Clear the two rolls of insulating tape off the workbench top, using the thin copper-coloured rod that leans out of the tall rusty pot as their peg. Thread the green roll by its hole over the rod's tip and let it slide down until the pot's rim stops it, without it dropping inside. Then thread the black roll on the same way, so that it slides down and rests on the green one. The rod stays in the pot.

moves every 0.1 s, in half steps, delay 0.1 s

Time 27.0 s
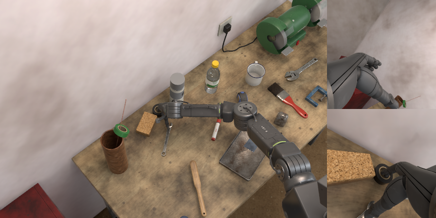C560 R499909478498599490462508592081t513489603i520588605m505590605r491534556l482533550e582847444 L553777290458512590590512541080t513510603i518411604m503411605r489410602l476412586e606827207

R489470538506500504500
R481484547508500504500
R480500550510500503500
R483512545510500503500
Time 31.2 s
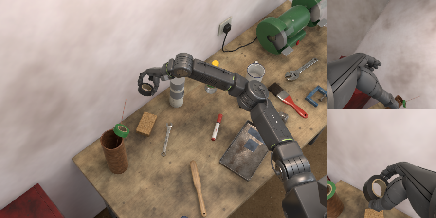C560 R482824464463584460427501569055t512506604i520574606m505574605r492536547l482535543e585816450 L553777290458512590590512541080t513510603i518411604m503411605r489410602l476412586e606827207

R478376446483480523500
R473392444484480521500
R473414446487484518500
R476438453490488514500t502519498
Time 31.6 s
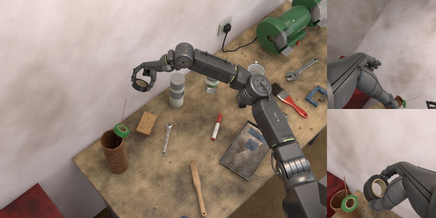C560 R478806455459575449420497560055t512506604i520574606m505574605r492536547l482535543e583803447 L553777290458512590590512541080t513510603i518411604m503411605r489410602l476412586e606827207

R484460468493492511500
R493480481
R499490492
hold
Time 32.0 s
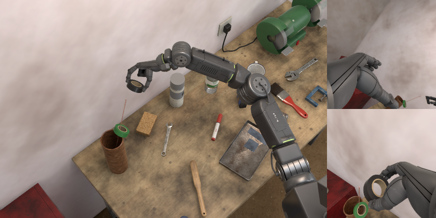C560 R475801451457572445418495558055t513506605i520574606m505574605r492536547l482535543e581800445 L553777290458512590590512541080t513510603i518411604m503411605r489410602l476412586e606827207

R503498497500500500500
hold
hold
R495494487
R486490473
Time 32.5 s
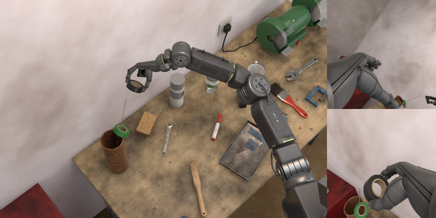C560 R475801451457572445418495557055t513506605i520574606m505574605r492536547l482535543e581800445 L553777290458512590590512541080t513510603i518411604m503411605r489410602l476412586e606827207

R475486456
R467486446
R470498447
R474514459500500500500
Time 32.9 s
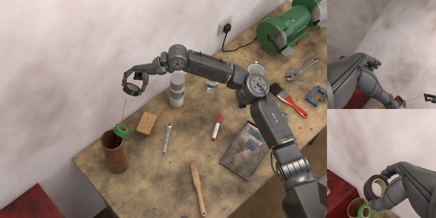C560 R471799445457572445418495558055t513506605i520574606m505574605r492536547l482535543e578796442 L553777290458512590590512541080t513510603i518411604m503411605r489410602l476412586e606827207

R483530472
R489538481
R493544486
R495550487
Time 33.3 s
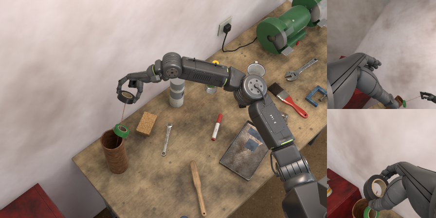C560 R467804440457572445418495557055t513506605i520574606m505574605r492536547l482535543e577797442 L553777290458512590590512541080t513510603i518411604m503411605r489410602l476412586e606827207

R492566484
R488584479
R483598477
R482606475
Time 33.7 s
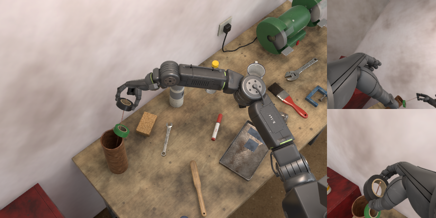C560 R465816438457572445418495557055t513506605i520574606m505574605r492536547l482535543e577801443 L553777290458512590590512541080t513510603i518411604m503411605r489410602l476412586e606827207

R482604475
R485600476
R489582481
R492562484
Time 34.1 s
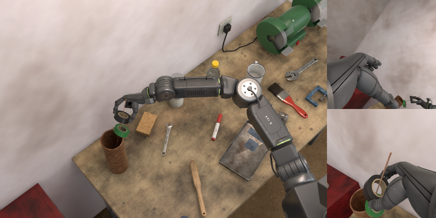C560 R461833434458572445418496557055t513506605i520574606m505574605r492536547l482535543e574805443 L553777290458512590590512541080t513510603i518411604m503411605r489410602l476412586e606827207

R498536490
hold
hold
R504498499
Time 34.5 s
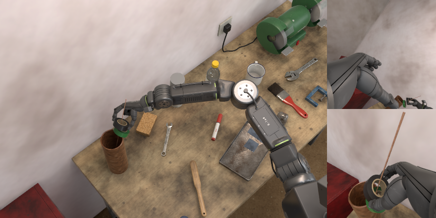C560 R460839432457572445418495557055t513506605i520574606m505574605r492536547l482535543e574806443 L553777290458512590590512541080t513510603i518411604m503411605r489410602l476412586e606827207

hold
hold
R504494499t501510500i499495500m500494500
Rt500501500i500499500m500499500
R504492499t500499500i500501500m500501500
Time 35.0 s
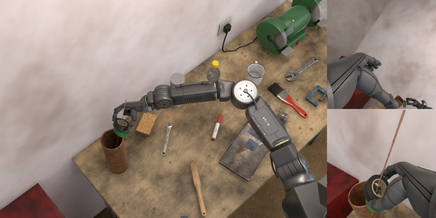C560 R460839432457572445418495557056t513505605i520574606m505574606r492536547l482535543e573806443 L553777290458512590590512541080t513510603i518411604m503411605r489410602l476412586e606827207

R506492498t500499500i500502500m500502500
Rt500499500i500502500m500502500
R507494502t500498500i500503500m500503500
R513498512t500492500i500508500m500507500r500499502l500500501
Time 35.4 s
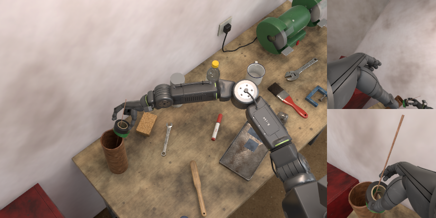C560 R460839432457572445418495557061t513503605i520577606m505576606r492536547l482535543e574806443 L553777290458512590590512541080t513510603i518411604m503411605r489410602l476412586e606827207

R526500529t500487499i500510500m500512500r500498505l501498504
R547504551t500488499i500508499m500511500r500500504l500499503
R570504568i500505499r500500502l500499504
R597502560r500500502l500499503e576640542
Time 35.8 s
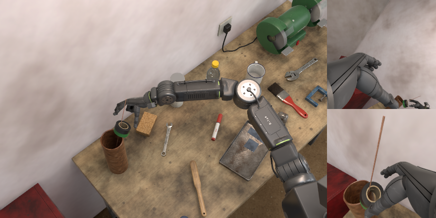C560 R466839440457572445418495558081t513490603i520587605m505589606r492535551l482534546e580812447 L553777290458512590590512541080t513510603i518411604m503411605r489410602l476412586e606827207

R616494542500498500500l501499503e574674526
R618486520
R611480506r500500502
R588482497502502499500l500500501
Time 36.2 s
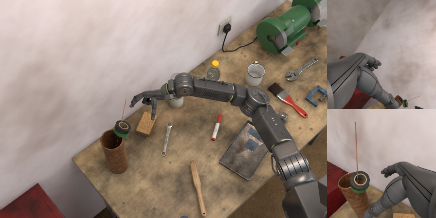C560 R483838445457572445418495557081t513489603i520589604m505589606r492534553l482533549e591838450 L553777290458512590590512541080t513510603i518411604m503411605r489410602l476412586e607827207

R568484494
R542488497r500500501
hold
hold
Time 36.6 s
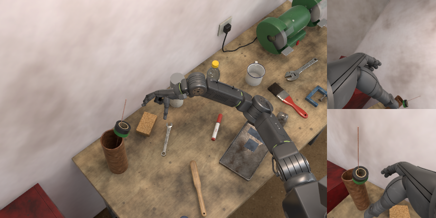C560 R491836444457572446419495558081t513489603i520589604m505589606r492534555l482533550e594845449 L553777290458512590590512541080t513510603i518411604m503411605r489410602l476412586e606827207

hold
R503498497
hold
hold
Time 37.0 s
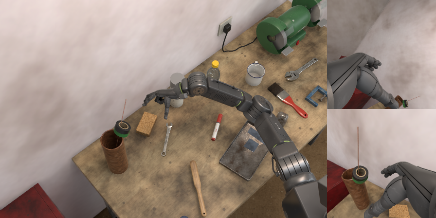C560 R492836444457572446418495558081t513489603i520589604m505589606r492534555l482533550e594845449 L553777290458512590590512541080t513510603i518411604m503411605r489410602l476412586e606827207

R504498499
hold
hold
hold
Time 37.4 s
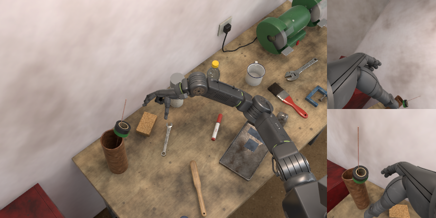C560 R492836444457572445418495558081t513489603i520589604m505589606r492534555l482533550e594845449 L553777290458512590590512541080t513510603i518411604m503411605r489410602l476412586e606827207

hold
hold
hold
hold
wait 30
done
